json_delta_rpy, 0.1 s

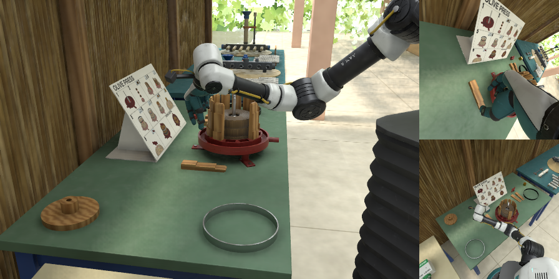R 406 -551 185, -10 7 -99, -3 -100 -6, 26, tips 15 18 124, 15 75 125, 6 43 74, -10 40 66, -21 39 60. Base. Camera 845 468 560, -40 -84 -36, -90 43 0

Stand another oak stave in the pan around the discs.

{"arm": {"position": {"x": -13.3, "y": -7.4, "z": -12.7}, "rotation": {"roll": -0.6, "pitch": -0.8, "yaw": -5.2}}}
